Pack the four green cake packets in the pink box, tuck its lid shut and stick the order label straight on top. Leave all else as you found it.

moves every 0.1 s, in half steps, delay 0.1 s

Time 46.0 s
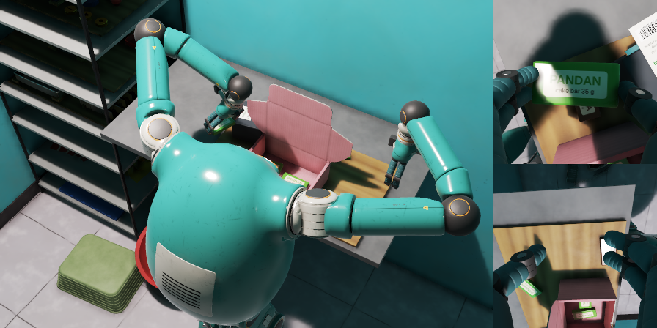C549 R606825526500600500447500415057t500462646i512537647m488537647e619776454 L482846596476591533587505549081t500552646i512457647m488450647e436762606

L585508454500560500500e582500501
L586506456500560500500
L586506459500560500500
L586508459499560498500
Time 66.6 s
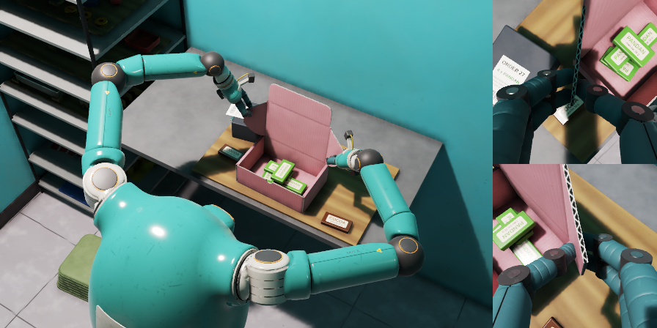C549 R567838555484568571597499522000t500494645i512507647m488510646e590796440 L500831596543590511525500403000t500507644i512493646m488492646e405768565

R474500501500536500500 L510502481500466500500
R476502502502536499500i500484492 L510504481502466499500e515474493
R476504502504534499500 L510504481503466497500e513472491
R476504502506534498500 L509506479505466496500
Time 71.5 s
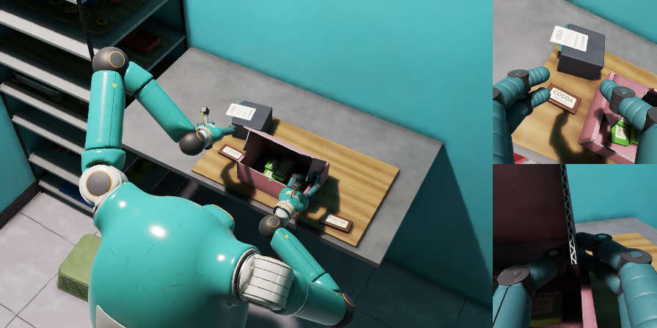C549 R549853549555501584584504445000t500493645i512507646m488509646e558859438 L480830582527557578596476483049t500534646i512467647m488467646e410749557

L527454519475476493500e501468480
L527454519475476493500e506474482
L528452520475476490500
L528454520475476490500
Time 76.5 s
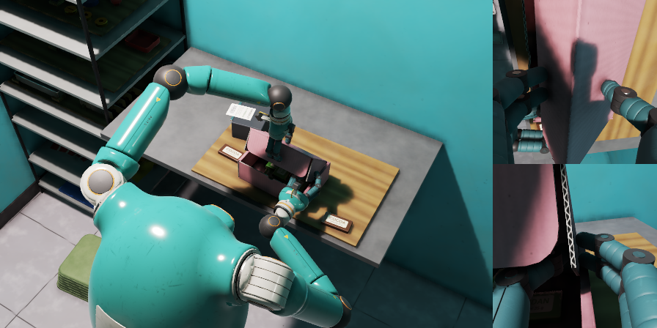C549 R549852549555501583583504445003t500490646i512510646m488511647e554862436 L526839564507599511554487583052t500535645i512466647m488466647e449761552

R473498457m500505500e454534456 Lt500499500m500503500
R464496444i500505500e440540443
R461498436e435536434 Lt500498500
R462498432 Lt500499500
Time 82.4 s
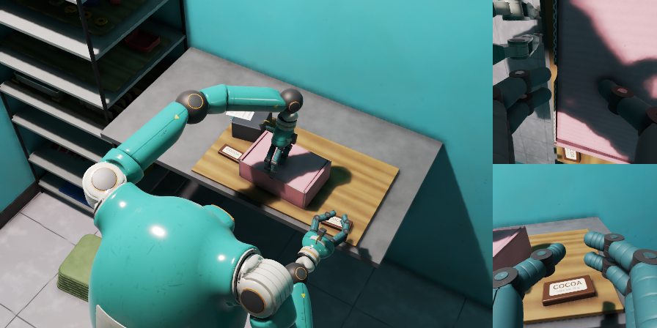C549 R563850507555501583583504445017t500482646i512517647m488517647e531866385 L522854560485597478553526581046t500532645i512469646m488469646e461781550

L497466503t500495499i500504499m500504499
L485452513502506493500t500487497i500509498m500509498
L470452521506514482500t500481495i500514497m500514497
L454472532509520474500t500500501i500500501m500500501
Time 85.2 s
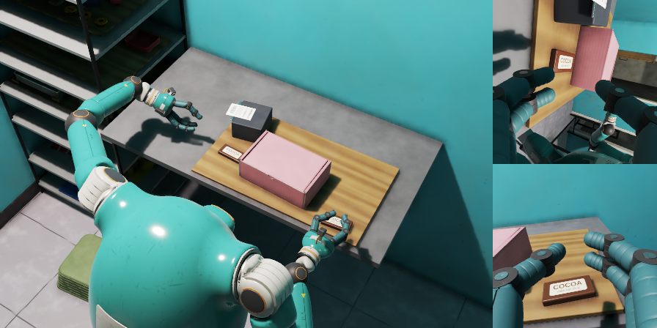C549 R563850507555501583583504445017t500482646i512517647m488517647e532866385 L454857612587542472540409488039t500529646i512472647m488473646e378810561

hold
B504501499
B516504497
B531507494
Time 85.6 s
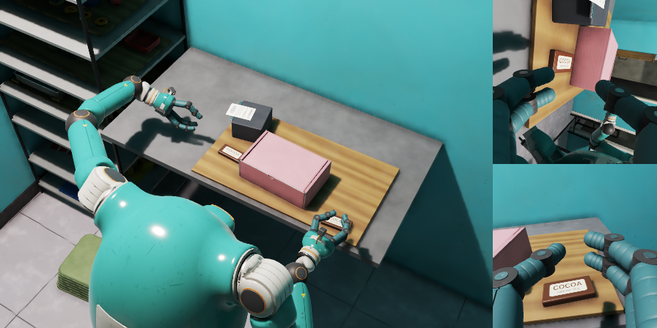C549 R564849508556500583583504444017t500482646i512517647m488517647e532866388 L455856613586542472540409488039t500529646i512472647m488473646e380810564

L502506509498500501500 B544510492
B548511491
B545510492
B534508494
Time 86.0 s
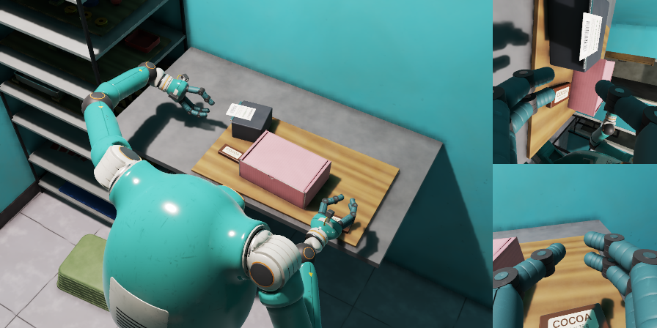C549 R573850526558501582582504442017t500482646i512517647m488517647e537866405 L467857634585542470540409487039t500529646i512472647m488473646e389810585

B517504497
hold
hold
hold
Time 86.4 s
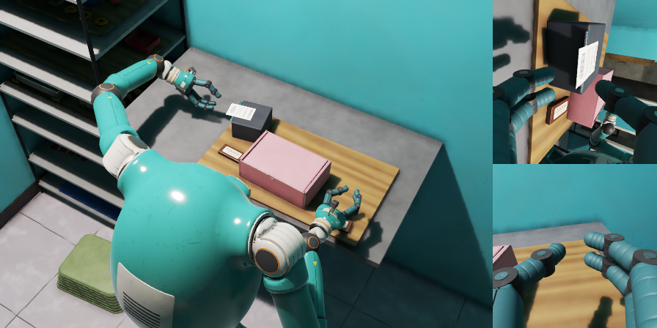C549 R574850529558501581581504442017t500482646i512517647m488517647e538866409 L469856637585542469540409487039t500529646i512472647m488473646e391810589

hold
hold
hold
hold
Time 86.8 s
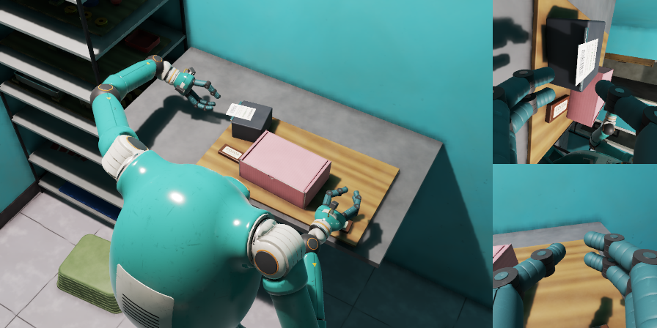C549 R574850529558501581581504442017t500482646i512517647m488517647e538866408 L469857637585542469540409487039t500529646i512472647m488473646e391810589

hold
L501502501
L500500500t500499500i500501500
L506504497t500490500i500509500m500509500
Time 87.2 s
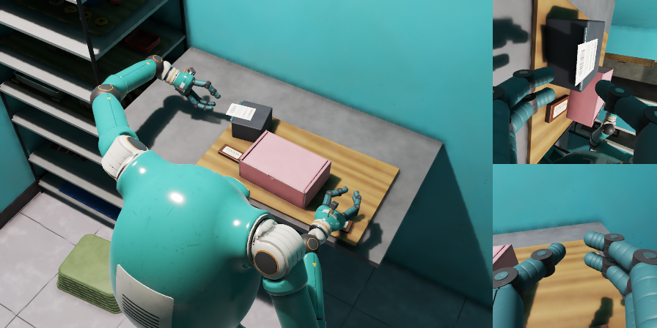C549 R574850529558501581581504442017t500482646i512517647m488517647e538866409 L469857637585542469540409487039t500529646i512472647m488473646e391810589

L516512494t500488500i500512500m500512500
L527520491500502500500t500492500i500508500m500508500
L532522490501502499500t500496499i500503499m500503499
L532518490t500497500i500503500m500503500
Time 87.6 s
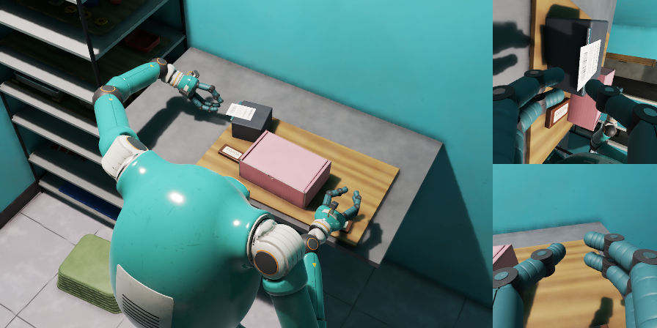C549 R574850529558501581581504442017t500482646i512517647m488517647e538866409 L474860635585542469540409486019t500518645i512482646m488482646e394812589

L529512490t500497499i500502500m500502500
L527504491t500495498i500504499m500504499
L524502491t500499500i500501500m500501500
L524500491t500497499i500502499m500502499
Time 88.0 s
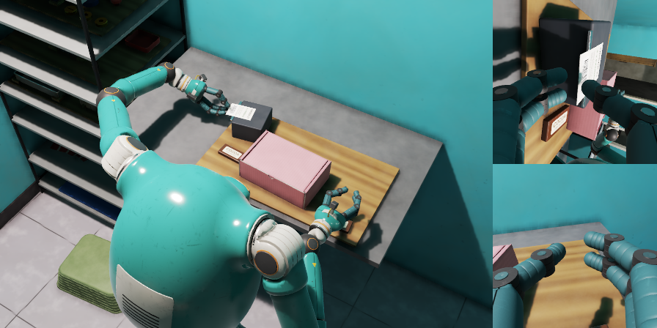C549 R574850529558501581581504442017t500482646i512517647m488517647e538866409 L480862633585542469540409486012t500514644i512485646m488485646e395814590

L522500491t500501500i500500501m500500501
L514500495t500497499i500503499m500502499
Lt500495499i500505499m500505499
Lt500502502i500499501m500500501
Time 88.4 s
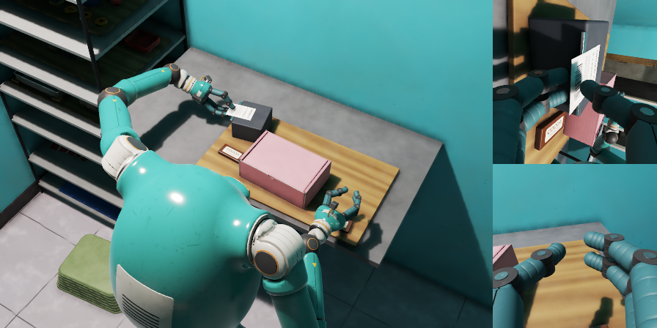C549 R574850529558501581581504442017t500482646i512517647m488517647e538866409 L483862632585542469540409486007t500512644i512487646m488487645e396814590

Lt500504502i500498501m500498501
Lt500500501i500501500m500501500
L497500500i500503500m500503500
Li500502500m500502500
L499500501500502500500t500495498i500504499m500504499
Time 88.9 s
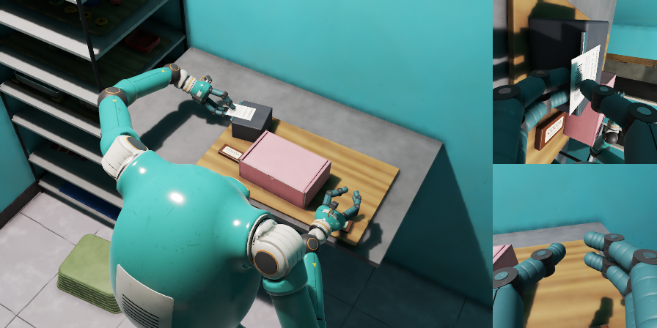C549 R574850529558501581581504442017t500482646i512517647m488517647e538866409 L483862632585542469540409486007t500512645i512488646m488488646e396814590

L499500501t500496500i500504500m500504500
L499500501t500497501
Lt500498501i500503501m500503501
Lt500502500i500504500m500504500
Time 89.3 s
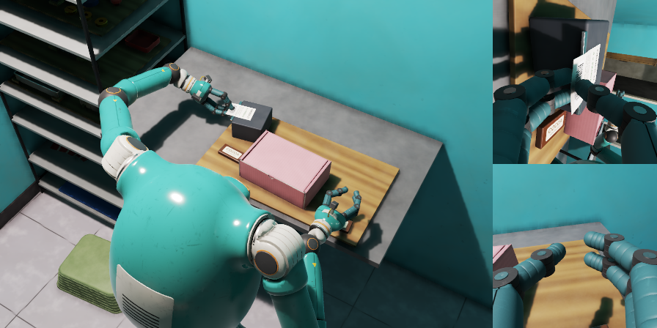C549 R574850529558501581581504442017t500482646i512517647m488517647e538866409 L483862632585542468539409486000t500509645i512491647m488491646e396814590

Lt500499500i500501500m500501500
Lt500495498i500502498m500502498
Lt500491497i500504498m500503498
Lt500491496i500505497m500505497
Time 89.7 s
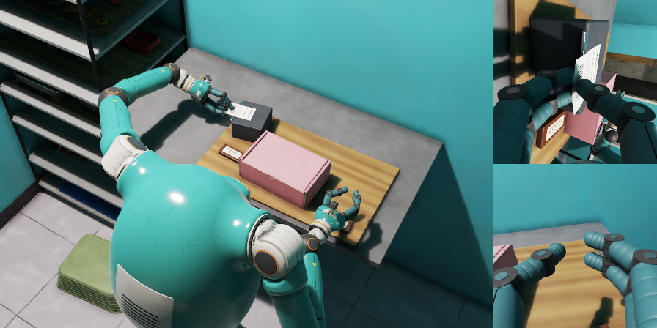C549 R574850529558501581581504442017t500482646i512517647m488517647e538866409 L483862632585542468539409486000t500508645i512493646m488493646e396814590

Li500506498m500506498
hold
hold
L499484499
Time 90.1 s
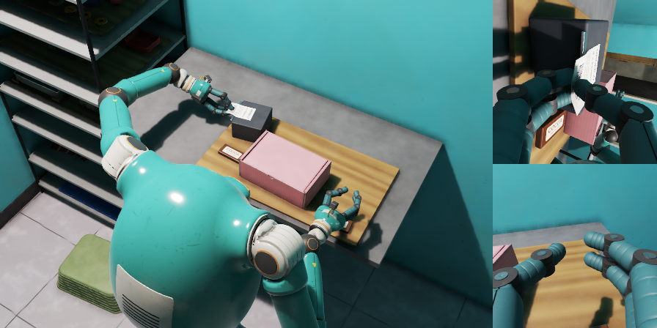C549 R574850529558501581581504442017t500482646i512517647m488517647e538866409 L483862632585542468539409486000t500507645i512493646m488493646e397814590

L499466499
L497452500
L499442499
L512440486500502500500
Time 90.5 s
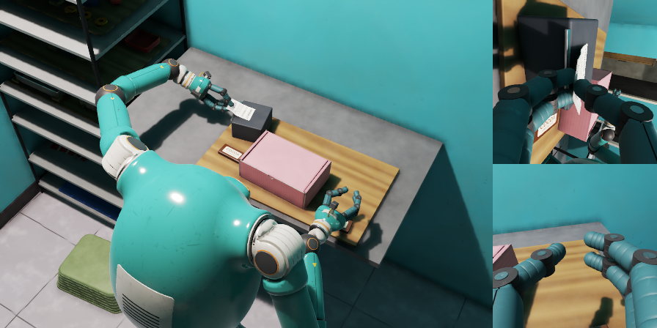C549 R574850529558501581581504442017t500482646i512517647m488517647e538866409 L482854632585542468540409486000t500507645i512494646m488494646e393809590

L524448470500504500500
L539468448500506500500
L549488430500508500500e494484500
L555500421500510500500
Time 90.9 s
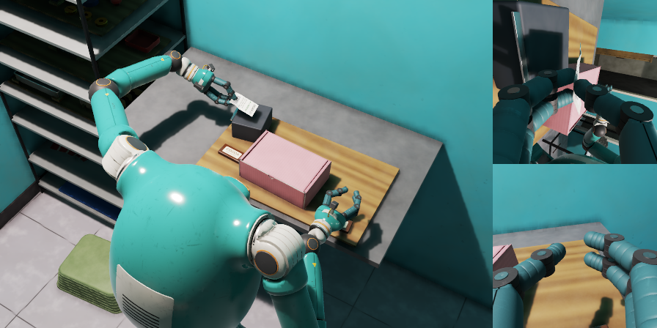C549 R574850529558501581581504442017t500482646i512517647m488517647e538866409 L489845624584542466539409484000t500507645i512494646m488494646e391804590

L557500423500510500500
L557504420500510500500
L557502420500510500500
L555502421500510500500
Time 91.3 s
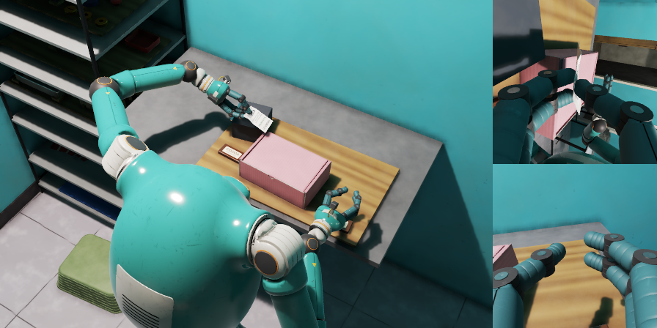C549 R574850529558501581581504442017t500482646i512517647m488517647e538866409 L502845606581542460538409481000t500507645i512494646m488494646e393804591

L557502423500510500500
L558502422500510500500e535500511
L555500421500510500500e538498511
L551500426500508500500e539502510
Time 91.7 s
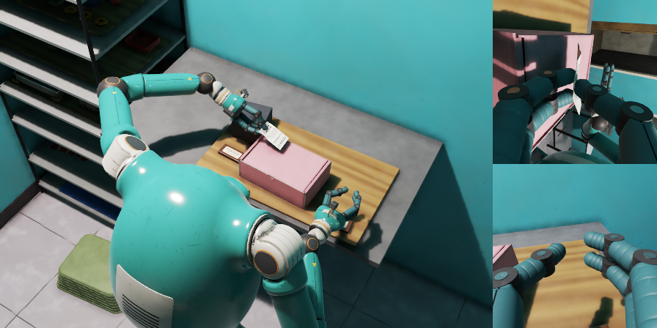C549 R574850529558501581581504442017t500482646i512517647m488517647e538866409 L514846588578543453536410478000t500507645i512494646m488494646e400805593

L545502437500508500500e538504509
L531510457e530506505
L516514477500502500500
L506508492
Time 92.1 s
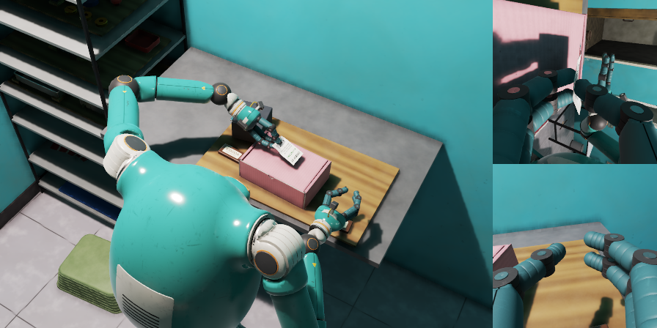C549 R574850529558501581581504442017t500482646i512517647m488517647e538866409 L523847576575543450535410476000t500507645i512494646m488494646e407806594

L501504499
hold
hold
L499506501501500501500
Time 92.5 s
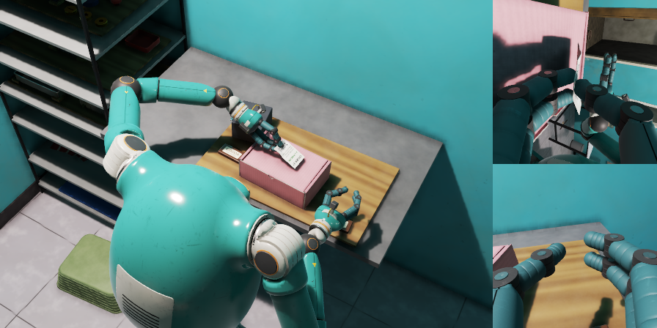C549 R574850529558501581581504442017t500482646i512517647m488517647e538866409 L523848576575543450535410476000t500507645i512494646m488494646e407806594

L499510501503500506500
L500516500507500510500
L501520499509500516500
L501516499513500520500
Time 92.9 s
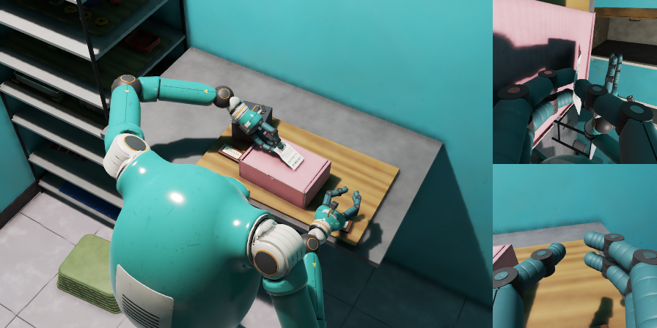C549 R574850529558501581581504442017t500482646i512517647m488517647e538866409 L523851576573549451540413473000t500507645i512494646m488494646e409803595

L501512499516500523500
L501508499516500523500
L503504497516500523500t500495498i500504498m500504498
L504500496516500523500t500498499i500502499m500501499
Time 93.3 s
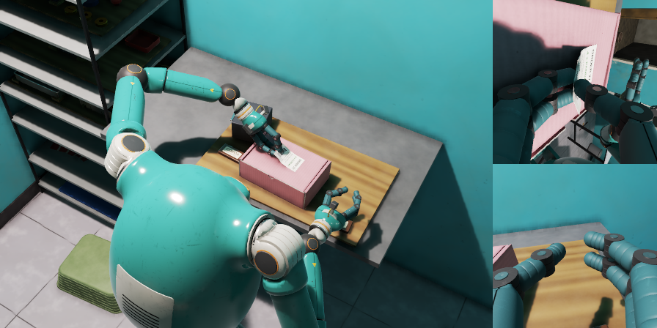C549 R574850529558501581581504442017t500482646i512517647m488517647e538866409 L523854576563565458554424464000t500507645i512494646m488494646e416792596

L506498495515502525500t500501500i500499500m500499500
L506498495513500520500t500502500i500498500m500498500
L506496495512500516500t500501500i500499500m500499500
L506496495508500514500t500501500i500498500m500499500
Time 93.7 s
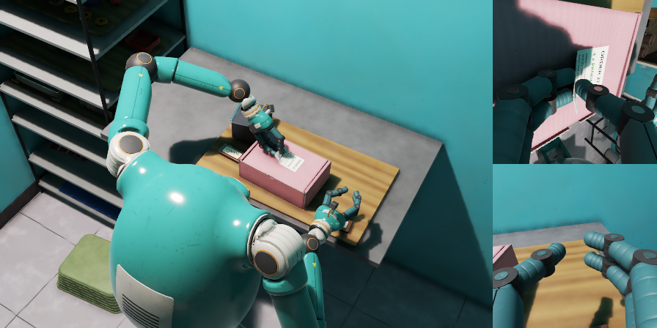C549 R574850529558501581581504442017t500482646i512517647m488517647e538866409 L524854575551579466565438456000t500509645i512493646m488492646e424782596

L507496496508500514500t500504500i500495500m500496500
L507498496511500515500t500509500i500489500m500492500
L507498496511500515500t500504500i500492500m500496500e537466490
L509498495511500515500t500508500i500487500m500492500
